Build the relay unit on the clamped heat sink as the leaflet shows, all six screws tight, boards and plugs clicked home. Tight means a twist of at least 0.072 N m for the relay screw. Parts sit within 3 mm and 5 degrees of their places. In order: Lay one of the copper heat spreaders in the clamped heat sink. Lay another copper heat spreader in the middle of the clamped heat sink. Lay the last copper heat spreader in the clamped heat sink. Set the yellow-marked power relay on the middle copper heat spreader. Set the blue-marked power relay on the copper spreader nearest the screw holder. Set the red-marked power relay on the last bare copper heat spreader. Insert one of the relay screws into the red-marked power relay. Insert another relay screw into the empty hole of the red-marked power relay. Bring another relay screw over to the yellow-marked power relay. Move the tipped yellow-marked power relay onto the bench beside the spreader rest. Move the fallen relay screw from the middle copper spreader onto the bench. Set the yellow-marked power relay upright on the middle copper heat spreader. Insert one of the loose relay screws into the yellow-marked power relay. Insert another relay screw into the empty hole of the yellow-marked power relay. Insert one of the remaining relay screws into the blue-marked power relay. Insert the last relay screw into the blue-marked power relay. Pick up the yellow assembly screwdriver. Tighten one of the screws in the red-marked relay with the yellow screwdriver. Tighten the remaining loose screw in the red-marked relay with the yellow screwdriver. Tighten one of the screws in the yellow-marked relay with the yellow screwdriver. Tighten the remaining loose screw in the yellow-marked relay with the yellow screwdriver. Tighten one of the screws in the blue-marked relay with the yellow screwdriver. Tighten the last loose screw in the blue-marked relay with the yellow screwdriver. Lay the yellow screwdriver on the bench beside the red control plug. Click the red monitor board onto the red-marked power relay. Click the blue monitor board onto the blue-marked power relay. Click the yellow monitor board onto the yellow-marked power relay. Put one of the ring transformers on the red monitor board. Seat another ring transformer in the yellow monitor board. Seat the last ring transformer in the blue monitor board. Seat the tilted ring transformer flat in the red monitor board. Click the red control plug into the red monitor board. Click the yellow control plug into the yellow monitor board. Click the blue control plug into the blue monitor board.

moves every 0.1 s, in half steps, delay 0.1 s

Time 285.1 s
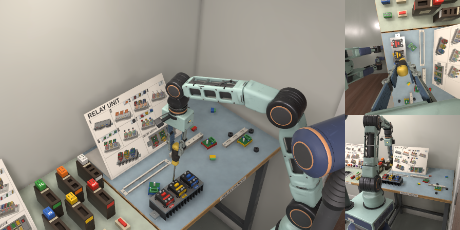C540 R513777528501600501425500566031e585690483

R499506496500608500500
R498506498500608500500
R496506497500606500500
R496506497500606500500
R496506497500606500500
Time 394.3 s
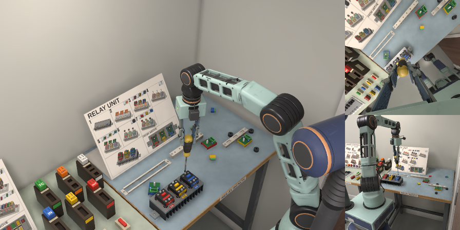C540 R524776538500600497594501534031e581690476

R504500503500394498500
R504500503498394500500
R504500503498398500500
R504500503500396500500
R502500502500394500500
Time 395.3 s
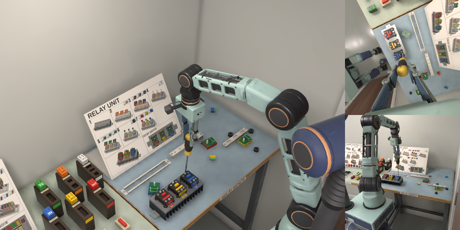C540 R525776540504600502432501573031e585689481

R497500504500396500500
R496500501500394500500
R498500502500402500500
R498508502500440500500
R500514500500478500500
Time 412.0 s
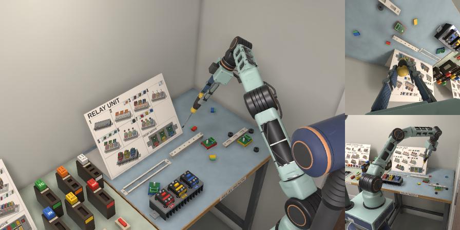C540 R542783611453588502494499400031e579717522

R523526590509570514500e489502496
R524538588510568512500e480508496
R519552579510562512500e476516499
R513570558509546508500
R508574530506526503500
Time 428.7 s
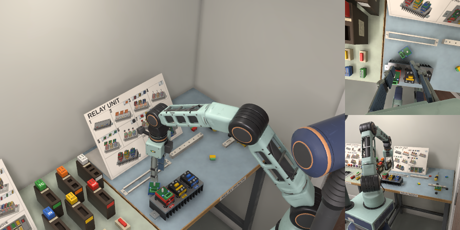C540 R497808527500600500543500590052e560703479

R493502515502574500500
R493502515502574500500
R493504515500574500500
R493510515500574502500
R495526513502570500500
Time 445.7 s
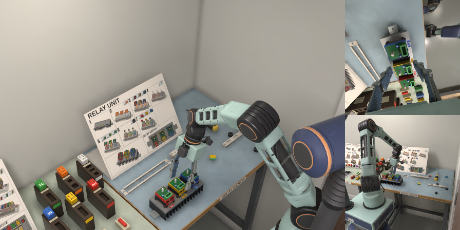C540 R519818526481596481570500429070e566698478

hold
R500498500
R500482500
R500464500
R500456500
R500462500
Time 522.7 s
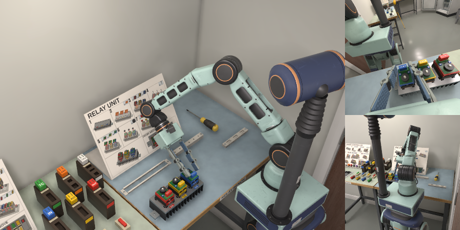C540 R529811535557557441429500430038e557717568

R500478500e502490490
hold
hold
hold
hold
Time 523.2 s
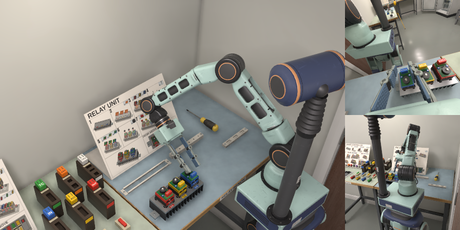C540 R529807535558557441429500430038e558715566

R500480500500500500540
R500460500500500500540
R500442500500500500540
R500434500498500500540
R498442500500500500540
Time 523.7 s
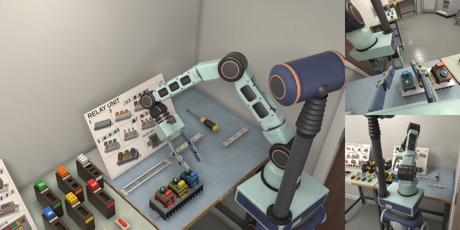C540 R529799535558557441429500430063e561711565

R500456500500500500533
R500478500
hold
hold
hold
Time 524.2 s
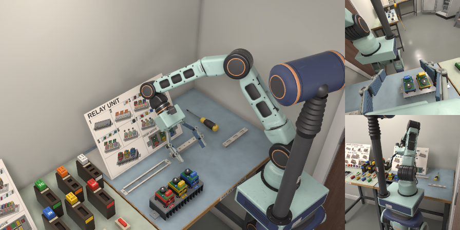C540 R528789535557557441429500430110e564708563

hold
hold
hold
hold
hold
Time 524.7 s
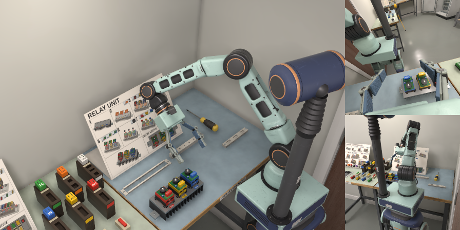C540 R528790535558557441429500430110e564708563

hold
hold
hold
hold
hold
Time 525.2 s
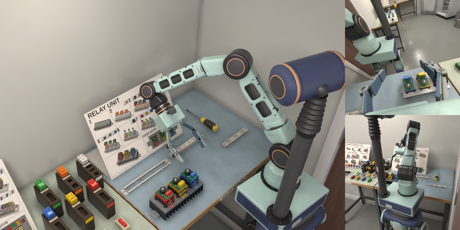C540 R528790535558557441429500430110e564708563

done
